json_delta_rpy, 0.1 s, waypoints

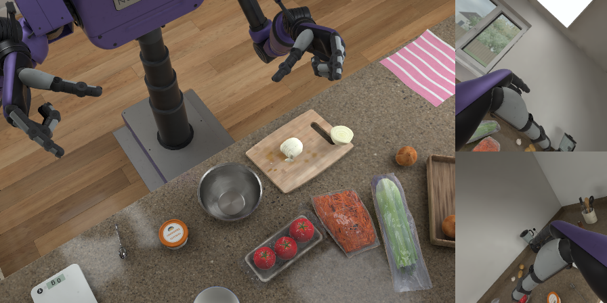R 629 -444 1484, 77 56 -32, 58 -82 -3, 115, tips 26 -17 216, 27 174 219, 11 76 130, -17 70 116, -37 69 105. L 775 193 1360, 56 -83 0, -76 -51 -42, 116, tips 26 17 216, 26 -174 219, 10 -76 130, -17 -70 116, -37 -69 105. Camera 1431 -453 2400, -47 25 -85, 55 83 -6

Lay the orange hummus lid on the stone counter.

{"right": {"position": {"x": 10.6, "y": 2.3, "z": -18.7}, "rotation": {"roll": -1.2, "pitch": 1.0, "yaw": 1.7}, "grip": 0.60, "thumb": {"thumb_x": 0.0, "thumb_y": 10.9, "thumb_z": 1.7}, "index": {"index_x": 0.0, "index_y": -10.7, "index_z": 0.4}, "middle": {"middle_x": 0.3, "middle_y": 0.0, "middle_z": 0.5}, "ring": {"ring_x": -1.1, "ring_y": 0.2, "ring_z": 1.6}, "little": {"little_x": 0.3, "little_y": -0.7, "little_z": 0.6}}, "left": {"position": {"x": 3.9, "y": -17.4, "z": -13.2}, "rotation": {"roll": 2.3, "pitch": 1.7, "yaw": -1.9}, "grip": 0.60, "thumb": {"thumb_x": 0.0, "thumb_y": -10.9, "thumb_z": 1.7}, "index": {"index_x": 0.0, "index_y": 11.2, "index_z": 0.3}, "middle": {"middle_x": 0.0, "middle_y": 0.0, "middle_z": -0.1}, "ring": {"ring_x": 0.0, "ring_y": -0.1, "ring_z": -0.3}, "little": {"little_x": 0.7, "little_y": 0.8, "little_z": 0.2}}}
